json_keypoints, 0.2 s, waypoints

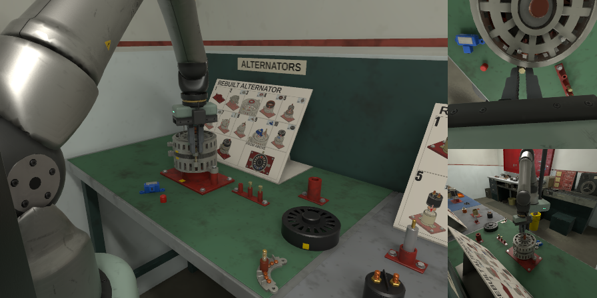R 533 -295 127, 0 0 -100, 7 -100 0, 10. Base. Camera -272 -118 404, 90 -29 -32, -31 -95 -1
{"arm": {"points": [533.3, -294.7, 247.0, 532.2, -279.7, 127.0, 534.3, -309.7, 127.0]}, "base": [0.0, 0.0, 0.000]}

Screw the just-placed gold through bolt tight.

{"arm": {"points": [533.6, -291.2, 247.0, 539.0, -278.8, 127.0, 528.1, -303.5, 127.0]}, "base": [0.0, -0.1, 0.000]}
